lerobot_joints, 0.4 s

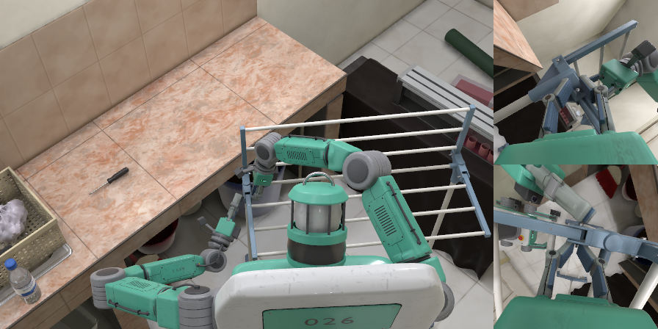R joints 116 -16 46 62 -24 -58 135, 513 133 152, -12 23 -97, 99 5 -11, 7. L joints 44 54 94 119 101 -55 25, 509 190 149, 84 -41 34, -39 -2 92, 15. Torso joints 232. Base. Camera -669 139 1821, 62 1 -79, -3 -100 -4
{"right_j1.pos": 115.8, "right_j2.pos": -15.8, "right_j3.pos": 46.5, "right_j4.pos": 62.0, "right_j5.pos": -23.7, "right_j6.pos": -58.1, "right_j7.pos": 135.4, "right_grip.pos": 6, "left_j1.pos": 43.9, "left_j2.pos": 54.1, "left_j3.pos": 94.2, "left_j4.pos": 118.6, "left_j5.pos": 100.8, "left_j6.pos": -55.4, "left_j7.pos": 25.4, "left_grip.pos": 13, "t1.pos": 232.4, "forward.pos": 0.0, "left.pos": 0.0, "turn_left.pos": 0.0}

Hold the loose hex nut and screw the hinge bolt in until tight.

{"right_j1.pos": 115.8, "right_j2.pos": -15.8, "right_j3.pos": 46.5, "right_j4.pos": 61.9, "right_j5.pos": -23.7, "right_j6.pos": -58.1, "right_j7.pos": 135.4, "right_grip.pos": 5, "left_j1.pos": 49.0, "left_j2.pos": 55.6, "left_j3.pos": 96.0, "left_j4.pos": 131.4, "left_j5.pos": 141.9, "left_j6.pos": -58.3, "left_j7.pos": 6.4, "left_grip.pos": 13, "t1.pos": 232.4, "forward.pos": -0.1, "left.pos": -0.1, "turn_left.pos": 0.0}
